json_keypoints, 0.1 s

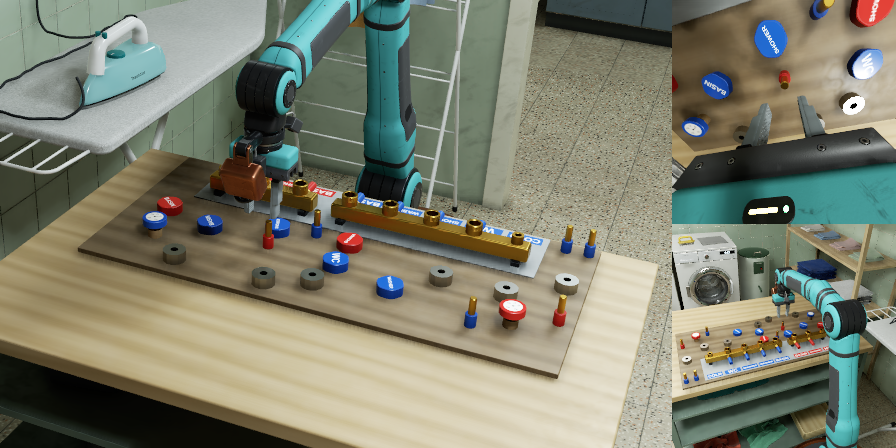R 752 87 100, 1 0 -100, -16 99 0, 38. Base. Camera 2171 1005 1004, -77 -42 -48, -50 86 6
{"arm": {"points": [751.0, 87.2, 220.1, 756.9, 58.6, 100.2, 747.4, 116.0, 100.1]}, "base": [0.0, 0.0, 0.000]}

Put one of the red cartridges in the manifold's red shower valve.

{"arm": {"points": [730.8, 89.1, 220.0, 736.1, 60.5, 100.0, 726.7, 117.9, 100.0]}, "base": [-0.1, -0.2, 0.000]}
